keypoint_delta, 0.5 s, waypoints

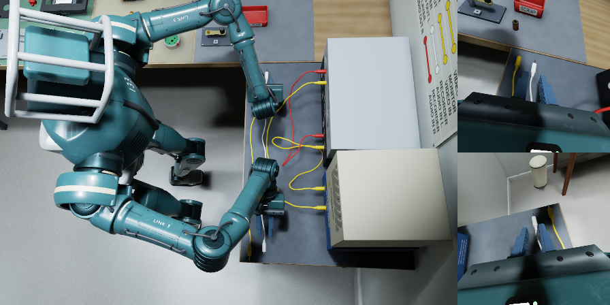R -16 1192 131, -4 64 -77, -100 0 6, 23. L 3 1193 635, 4 64 76, 100 0 -5, 22. Base. Camera 1239, -10 95 31, 99 10 0

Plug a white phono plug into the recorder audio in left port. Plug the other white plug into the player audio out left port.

R496530466502500500502500500 L502529537 B500500500
